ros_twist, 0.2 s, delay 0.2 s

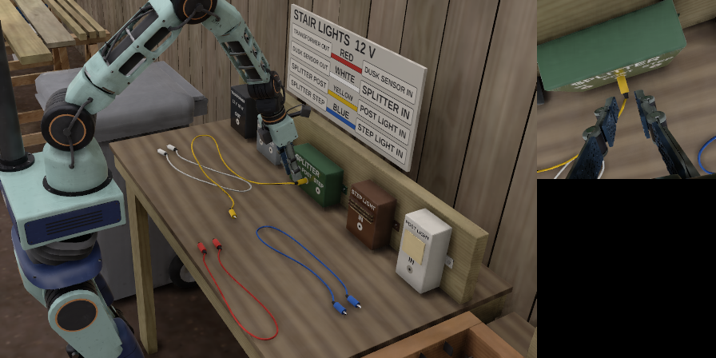R 598 5 931, 34 -1 -94, -4 -100 -1, 28. Base. Camera -215 -1240 1778, 44 74 -51, 87 -49 3

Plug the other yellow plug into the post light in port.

twist: {linear: {x: -0.101, y: -0.003, z: 0.010}, angular: {x: 0.00, y: 0.01, z: -1.04}}
gripper: {position: 0.028}
cmd_vel: {linear: {x: 0.000, y: 0.000}, angular: {z: 0.00}}
